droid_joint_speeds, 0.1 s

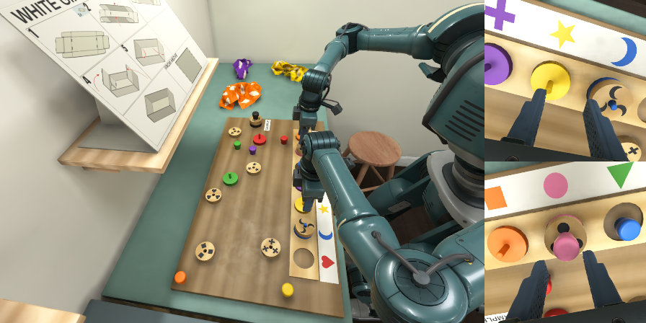R joints 73 46 -86 115 -107 86 -113, 410 -163 94, 6 1 -100, -4 100 1, 38. L joints 78 34 -92 110 -103 85 -100, 400 99 88, 0 -1 -100, -5 100 -1, 41. Torso joints 427. Base. Camera 482 496 658, 15 -67 -73, -99 -16 -6

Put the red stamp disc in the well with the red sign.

[0.02, 0.12, 0.03, -0.33, -0.37, -0.47, -0.80, 0.79, 0.00, -0.76, 0.01, -0.44, -0.02, 0.06, 0.20, 0.63, 0.000, 0.000, 0.000, 0.00]
